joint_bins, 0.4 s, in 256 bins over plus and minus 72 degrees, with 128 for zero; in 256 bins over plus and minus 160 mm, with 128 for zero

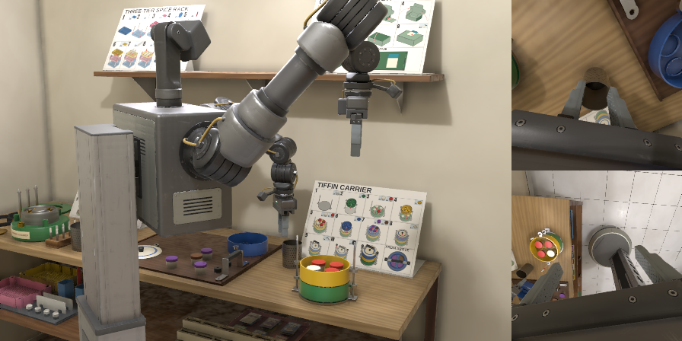R joints 151 34 -121 118 -74 46 -154, 414 -263 515, 0 0 -100, -64 -77 0, 110. L joints 95 32 -124 83 -59 8 -53, 572 318 132, 0 0 -100, 26 96 0, 34. Torso joints 814. Camera -431 -1314 715, 47 86 -19, 88 -48 0

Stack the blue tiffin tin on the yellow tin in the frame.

128 128 128 128 128 128 128 255 126 144 126 118 129 132 107 67 127
